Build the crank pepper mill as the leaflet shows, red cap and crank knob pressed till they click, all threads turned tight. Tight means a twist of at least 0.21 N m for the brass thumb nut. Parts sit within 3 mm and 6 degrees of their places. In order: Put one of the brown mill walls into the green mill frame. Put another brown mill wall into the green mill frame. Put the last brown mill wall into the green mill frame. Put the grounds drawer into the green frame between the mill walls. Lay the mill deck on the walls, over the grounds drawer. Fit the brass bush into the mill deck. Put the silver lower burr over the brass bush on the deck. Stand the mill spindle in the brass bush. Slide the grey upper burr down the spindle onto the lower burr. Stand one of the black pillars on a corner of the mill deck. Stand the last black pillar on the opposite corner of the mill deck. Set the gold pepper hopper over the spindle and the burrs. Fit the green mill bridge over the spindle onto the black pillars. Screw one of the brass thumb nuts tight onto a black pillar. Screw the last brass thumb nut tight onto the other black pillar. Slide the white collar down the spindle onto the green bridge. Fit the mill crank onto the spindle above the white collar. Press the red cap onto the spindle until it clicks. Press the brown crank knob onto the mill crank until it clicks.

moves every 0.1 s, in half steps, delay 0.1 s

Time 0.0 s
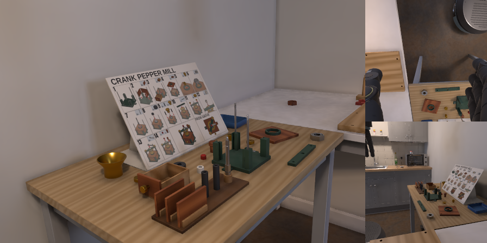C516 R669507449499600500427500432153t500408676i530590678m500590678r470590678e671351370

hold
R486498496500502500500t500503500i500497500m500497500r500497500
R465494491500506500500t500507500i500493500m500493500r500493500
R435494486500510500500t500510500i500490500m500490500r500490500
R410496480500514500500t500511500i500489500m500489500r500489500
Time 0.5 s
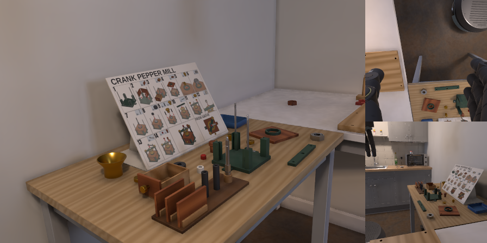C516 R665506448499600500425500434150t500412677i530585679m500585679r470585679e669350371

R389500476500518500500t500509499i500490499m500490499r500490499
R378498474500522500500t500508499i500489499m500489499r500489499
R370500471500526500500t500506499i500490499m500490499r500490499
R367498472498528499500t500506500i500489500m500489500r500489500
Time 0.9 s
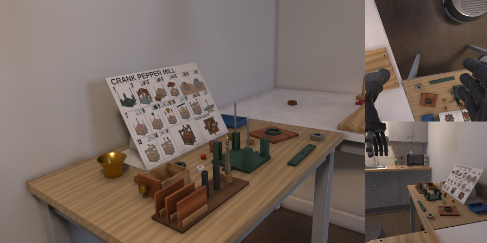C516 R637506442500600501415500448122t500424676i530570678m500570678r470570678e650342375

R367500472498530499500t500507500i500489500m500489500r500489500
R367498472500530500500t500508500i500488500m500488500r500488500
R370500468500532500500t500509500i500488500m500488500r500488500
R369498470499532502500t500509500i500488500m500488500r500488500
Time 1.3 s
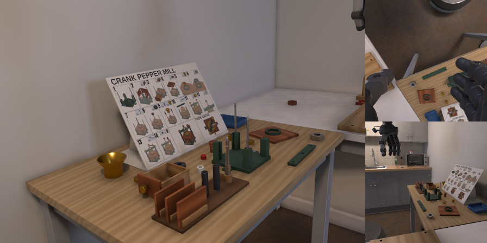C516 R613506437500600501406500465105t500430676i530558678m500558678r470558678e633338378

R367500472499534502500t500510500i500488501m500488501r500488501
R370500471500534500500t500510499i500488500m500488500r500488500
R369498473500534500500t500511500i500488500m500488500r500488500
R367498472500536500500t500511500i500488500m500488500r500488500
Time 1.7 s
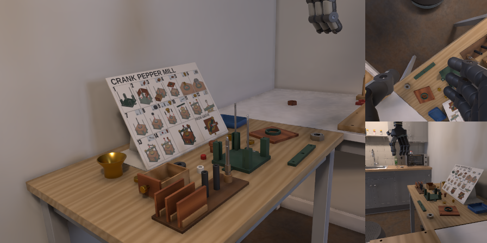C516 R586506431500600501401500490081t500441676i530544678m500544678r470544678e610335379

R369500470500536500500t500511500i500488500m500488500r500488500
R370500471500534500500t500511500i500488500m500488500r500488500
R370500471500534500500t500512500i500488500m500488500r500488500
R369500473500534500500t500512500i500488500m500488500r500488500
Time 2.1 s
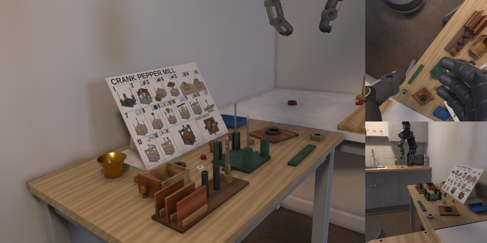C516 R558506425500600500401500516055t500453676i530530678m500530678r470530678e587335376

R369500473500532500500t500512500i500488500m500488500r500488500
R367498472499532502500t500512500i500495500m500495500r500495500
R369500470499532502500t500512500i500495500m500495500r500495500
R370500471502530501500t500512500
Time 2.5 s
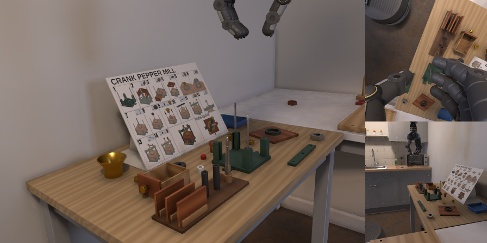C516 R530506419500600500408500540031t500466676i530519678m500519678r470519678e566337370

R370504471500528500500t500512500
R370508471500526500500t500501500
R381516473500524500500t500507497i500495498m500495498r500495498
R393522477502520501500t500502500i500499500m500499500r500499500
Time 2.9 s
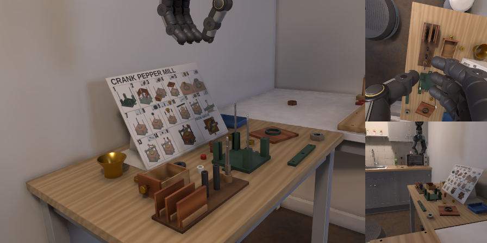C516 R499507413501600499419501559018t500475676i530516678m500516678r470516678e543344361

R416530482502514501500t500505500
R443540488502510501500i500502501m500502501r500502501
R470536494502508501500t500501500i500501500m500501500r500501500
R489518498t500508497i500496498m500496498r500496498
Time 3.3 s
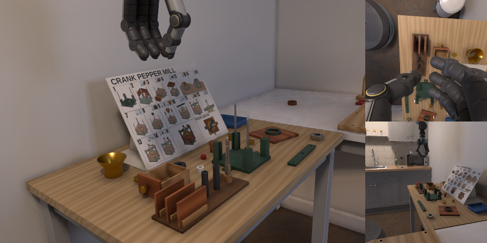C516 R486515410501600500425501566013t500480676i530516678m500516678r470516678e532352358

Rt500502500i500501500m500501500r500501500
hold
Ri500502501m500502501r500502501
Rt500499501
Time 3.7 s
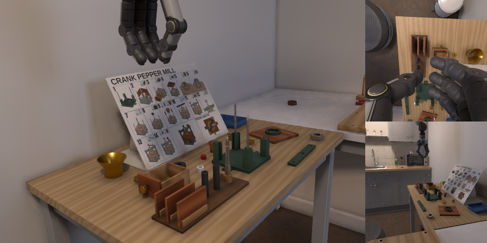C516 R486515410500600500425500567011t500482675i530516678m500516678r470516678e532353358

R497500498 B500500499
B500500497
R498500496500498500500 B500500495
R497500498 B500500494
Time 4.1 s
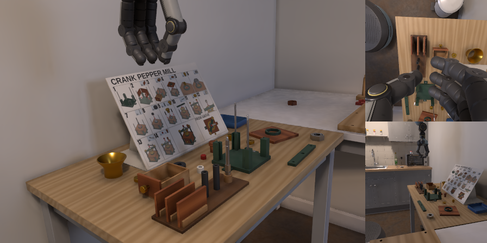C516 R486515410500600500425500567012t500481676i530516678m500516678r470516678e532353359

R494500494 B500500493
R491498489500498500500 B500500492
R487498487 B500500491
R484500487500496500500 B500500490
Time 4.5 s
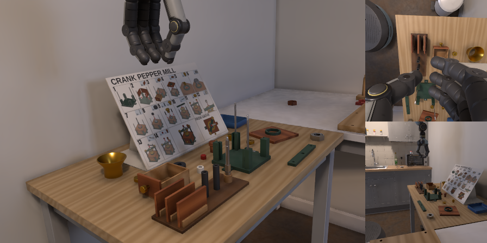C516 R487515411500600500426500567012t500481676i530516678m500516678r470516678e533352359

R484500484 B500500488
R482500481499496502500 B500500487
R478500478499496502500 B500500486
R475500476500494500500 B500500485
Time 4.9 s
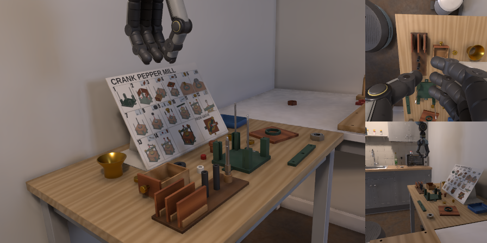C516 R489515412500600500427500568012t500481676i530516678m500516678r470516678e535352361

R472500474500494500500 B500500484
R470500473500494500500 B500500483
R470500470500494500500 B500500482
R468500469500494500500 B500500480
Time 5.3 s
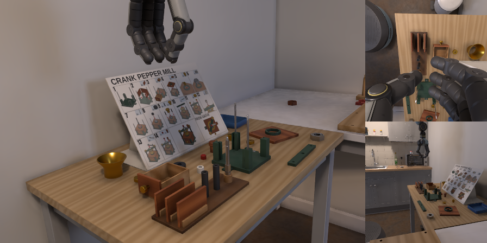C516 R489515413500600500427500568012t500481676i530516678m500516678r470516678e535353361

R466500468500492500500 B500500480
R465498467500492500500 B500500479
R462498463500492500500 B500500479
R461500462500492500500 B500500477
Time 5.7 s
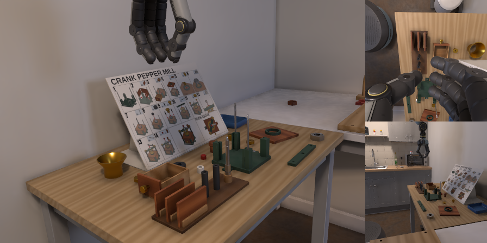C516 R490515414500600500427500569012t500481676i530516678m500516678r470516678e536353362

R459500461500492500500 B500500477
R457500459500492500500 B500500476
R454500457500490500500 B500500476
R454500457500490500500 B500500475
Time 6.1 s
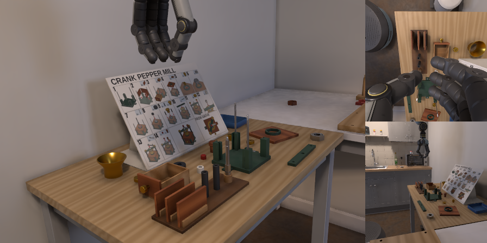C516 R491515415500600500428500569012t500481676i530516678m500516678r470516678e538353363

R454500457500490500500 B500500475
R453500454500490500500 B500500475
R452500453500490500500 B500500475
R450500452500490500500 B500500474
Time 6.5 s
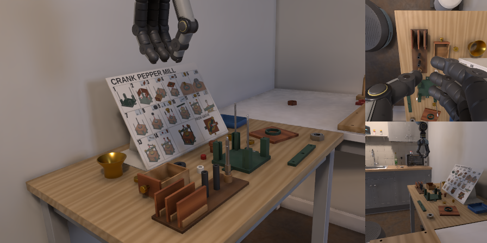C516 R491515415500600500428500569012t500481676i530516678m500516678r470516678e539353364

R450500452500490500500 B500500474
R450500452499490502500 B500500474
R450498452499490502500 B500500474
R449498454500490500500 B500500474
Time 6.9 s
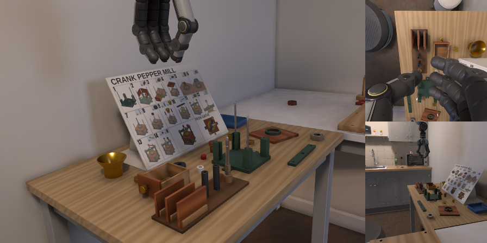C516 R491515415500600500428500569012t500481676i530516678m500516678r470516678e540353365

R449500454500490500500 B500500475
R450500452500490500500 B500500475
R450500452500490500500 B500500475
R452500453500490500500 B500500475
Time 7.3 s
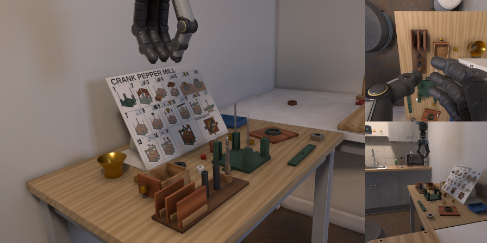C516 R491515415500600500428500569012t500481676i530516678m500516678r470516678e541353365

R453500454500490500500 B500500476
R452500456500490500500 B500500476
R452500456500490500500 B500500477
R453500454500490500500 B500500477
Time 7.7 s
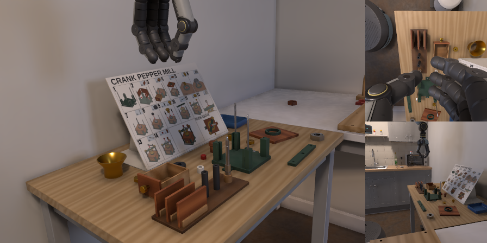C516 R491515415500600500428500569012t500481676i530516678m500516678r470516678e542354365

R455498456500490500500 B500500478
R456498458500492500500 B500500479
R456500461500492500500 B500500480
R459500461499492502500 B500500481
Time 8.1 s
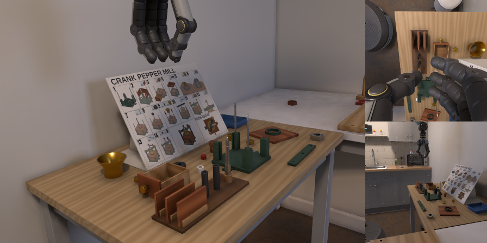C516 R490515414500600500428500569012t500481676i530516678m500516678r470516678e542354365

R461500462499492502500 B500500482
R464500464500492500500 B500500483
R465500467500492500500 B500500483
R466500468500492500500 B500500484
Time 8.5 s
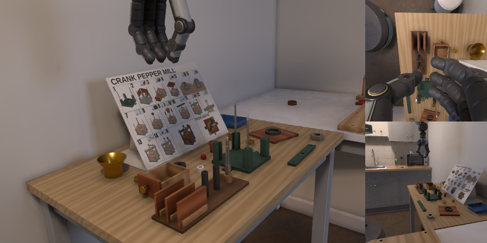C516 R490515413500600500427500568012t500481676i530516678m500516678r470516678e542354365

R470498470500494500500 B500500485
R470498470500494500500 B500500487
R470498473500494500500 B500500488
R473500475500494500500 B500500490
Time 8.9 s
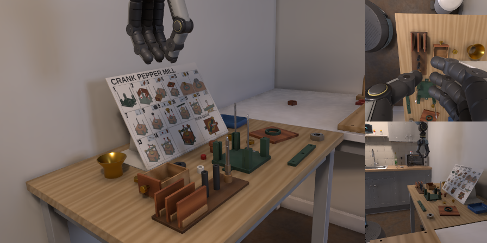C516 R488515412500600500427500568012t500481676i530516678m500516678r470516678e542355365

R477500477500494500500 B500500490
R480500479 B500500492
R483500482500496500500 B500500493
R482500483 B500500494
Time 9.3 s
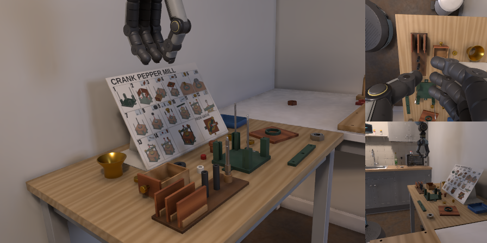C516 R488515411500600500426500567012t500481676i530516678m500516678r470516678e542355365

R486500486500498500500 B500500495
R489498488500498500500
R491498492 B500500499
R496498495
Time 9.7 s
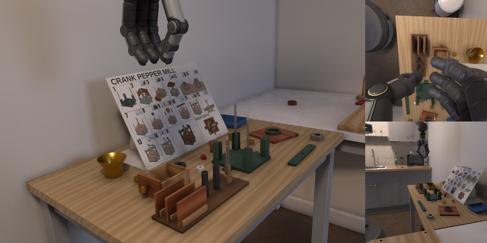C516 R486515410500600500426500567012t500481676i530516678m500516678r470516678e542355364

R499500497
R499500494 B502500500
R499500490 B504500500
R499500490 B505500500
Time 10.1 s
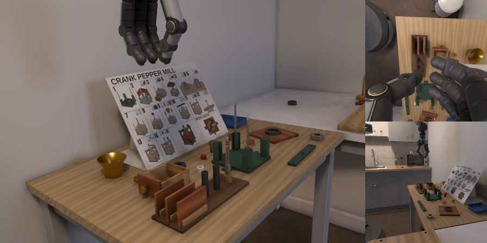C516 R486515410500600500426500567012t500481676i530516678m500516678r470516678e541355364

R501500491 B505500500
R502500487500498500500 B506500500
R501500484 B508500500
R502500482 B509500500
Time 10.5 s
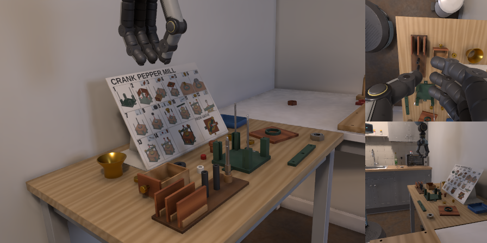C516 R486515409500600500425500566012t500481676i530516678m500516678r470516678e540354365

R502500482 B510500500
R502500479 B510500500
R501498477 B511500500
R502498475 B512500500
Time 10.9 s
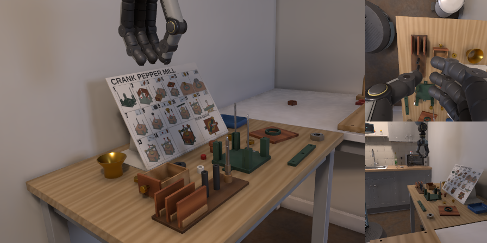C516 R486515410500600500425500566012t500481676i530516678m500516678r470516678e540353367

R501498474 B514500500
R502500472 B514500500
R502500472 B515500500
R504500469 B515500500
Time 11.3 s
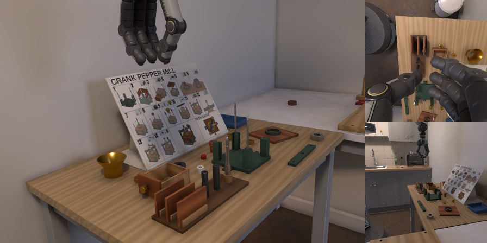C516 R486515410500600500425500566012t500481676i530516678m500516678r470516678e538350371

R502500468 B516500500
R502500468 B516500500
R501500467 B517500500
R501498467 B517500500
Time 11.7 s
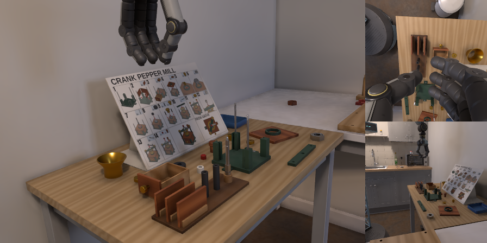C516 R486515410500600500425500566012t500481676i530516678m500516678r470516678e537348373

R502498465 B517500500
R502500465 B517500500
R502500465 B518500500
R502500465 B518500499
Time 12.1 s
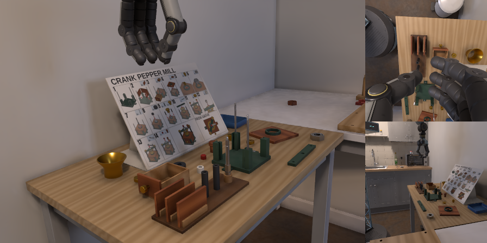C516 R486515410500600500425500566012t500481676i530516678m500516678r470516678e536346376

R502500465 B518500499
R503500463 B518500500
R502498465 B518500500
R502498465 B517500500
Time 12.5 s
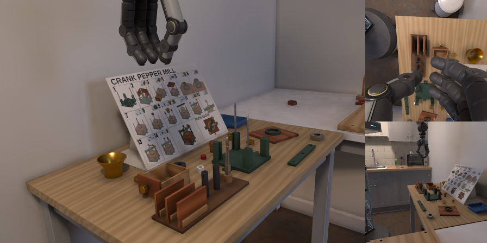C516 R486515410500600500425500566012t500481676i530516678m500516678r470516678e533344381

R503500466 B517500500
R502500468 B517500500
R502500468 B516500500
R501500469 B515500500
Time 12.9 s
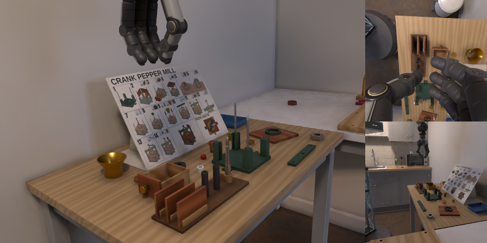C516 R486515410500600500425500566012t500481676i530516678m500516678r470516678e532343383

R501498469 B515500500
R501498469 B515500500
R502500472 B514500500
R502500475 B513500500
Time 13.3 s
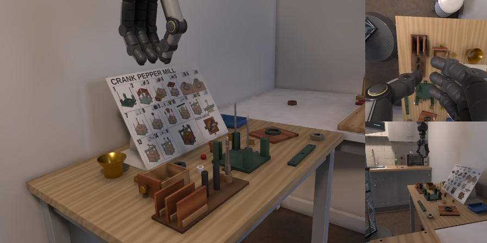C516 R486515410500600500425500566012t500481676i530516678m500516678r470516678e530341386

R501500477 B512500500
R501500477 B511500500
R502500479 B510500500
R502500482 B510500500
